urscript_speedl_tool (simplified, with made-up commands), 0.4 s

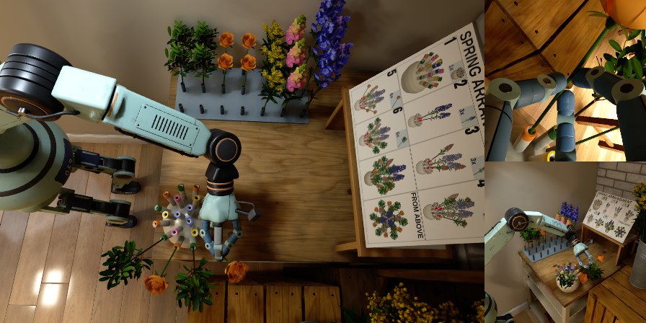R -17 756 31, 2 53 -85, -91 -35 -24, 9, tips 0 -7 144, 12 8 147, -14 9 146. Base. Camera 955, 4 95 32, 100 -4 0

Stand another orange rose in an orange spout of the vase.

speedl(in_tool([-0.023, 0.000, 0.001, 0.00, 0.00, 0.00]), a=5)
rq_move(255)
set_thumb([0.000, 0.000, 0.000])
set_index([0.000, 0.000, 0.000])
set_middle([0.000, 0.000, 0.000])
set_base([0.000, 0.000, 0.000])
